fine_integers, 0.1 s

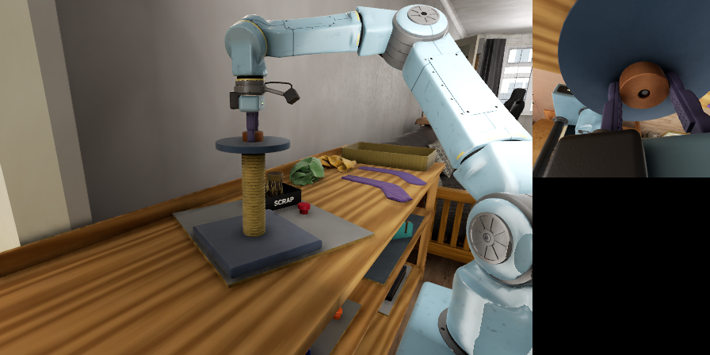R 546 -10 280, 0 -1 -100, 51 -86 1, 46. Camera 127 489 361, 58 -77 -26, -80 -60 0
54607,-991,28015,30212,8328,-86,4572

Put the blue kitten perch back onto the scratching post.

54605,-991,26715,30213,8360,-77,3607
